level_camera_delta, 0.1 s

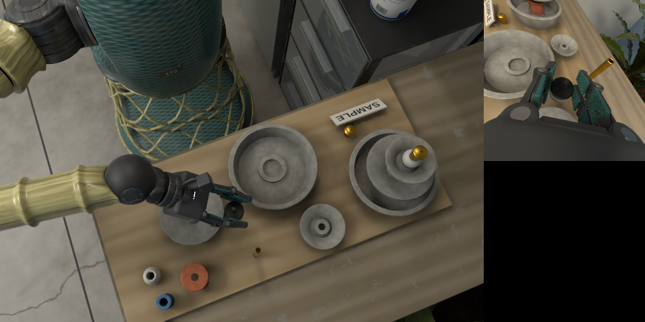R -16 873 133, 77 62 -14, -17 0 -98, 39. Camera 1800, 0 97 26, 100 0 0

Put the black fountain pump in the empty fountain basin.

R532500544501484500461
